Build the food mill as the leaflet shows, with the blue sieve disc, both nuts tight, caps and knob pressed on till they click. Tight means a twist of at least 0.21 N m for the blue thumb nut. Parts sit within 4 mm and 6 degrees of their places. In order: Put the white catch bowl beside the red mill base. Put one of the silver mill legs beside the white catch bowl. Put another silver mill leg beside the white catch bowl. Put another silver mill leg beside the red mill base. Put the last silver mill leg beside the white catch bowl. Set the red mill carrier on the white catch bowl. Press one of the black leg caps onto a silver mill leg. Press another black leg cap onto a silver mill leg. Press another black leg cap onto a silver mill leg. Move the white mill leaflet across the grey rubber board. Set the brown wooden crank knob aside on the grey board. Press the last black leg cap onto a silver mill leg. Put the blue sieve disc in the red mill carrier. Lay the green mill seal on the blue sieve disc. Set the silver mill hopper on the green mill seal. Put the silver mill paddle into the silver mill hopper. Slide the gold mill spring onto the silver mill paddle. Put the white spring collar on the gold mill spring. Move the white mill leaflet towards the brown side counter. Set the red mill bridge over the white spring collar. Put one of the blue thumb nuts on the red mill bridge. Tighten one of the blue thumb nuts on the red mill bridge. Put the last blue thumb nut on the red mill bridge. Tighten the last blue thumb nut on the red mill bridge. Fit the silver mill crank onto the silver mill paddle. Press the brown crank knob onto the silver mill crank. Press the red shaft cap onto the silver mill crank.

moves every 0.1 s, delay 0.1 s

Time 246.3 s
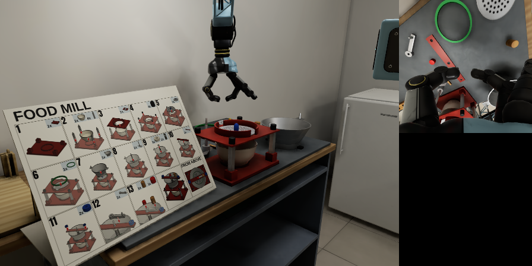C517 R524560556504600500598496519022t500476658i530625657m500521660r470625657e527417466

R498513525501518501500
R500516524501517501500
R500522520501515500500
R499526517501512500500
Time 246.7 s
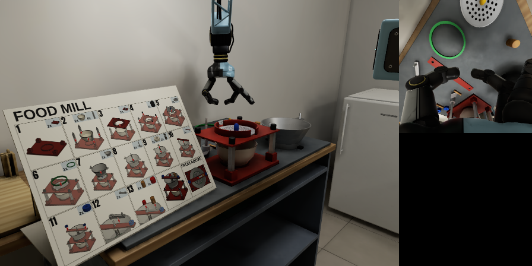C517 R523568568504600499599496489022t500476658i530625657m500521660r470625657e526433473

R499527514501510501500
R501526511501508501500
R500526507501505501500
R499524504
